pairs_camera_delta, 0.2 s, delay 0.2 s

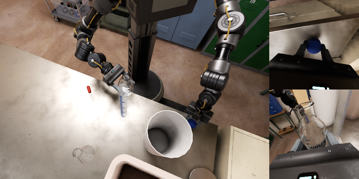R -34 -11 704, 75 67 2, -61 69 -40, 68. L 307 180 743, -10 73 67, 76 50 -43, 46. Camera 753, 6 -45 -89

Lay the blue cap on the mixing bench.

R: position x=-106 y=+29 z=-26 rotation rx=-1.1 ry=+6.9 rz=+13.7 grip=-10 | L: position x=+0 y=+2 z=+1 rotation rx=-0.1 ry=+0.0 rz=-0.2 grip=-10
